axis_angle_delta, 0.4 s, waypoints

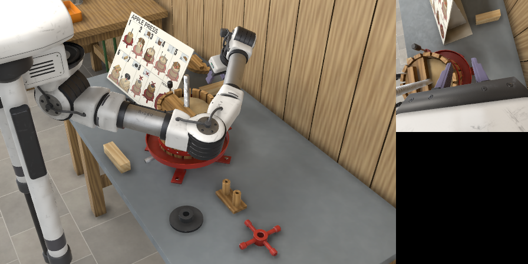R 757 97 257, 0 56 -83, 100 -2 -1, 44. Base. Camera 11 -989 1048, 42 67 -61, 85 -53 0

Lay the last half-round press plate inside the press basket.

position: 8.6 10.7 -4.5; rotation: -0.94 0.07 -0.33 10.7
base: 0.0 0.1 0.0
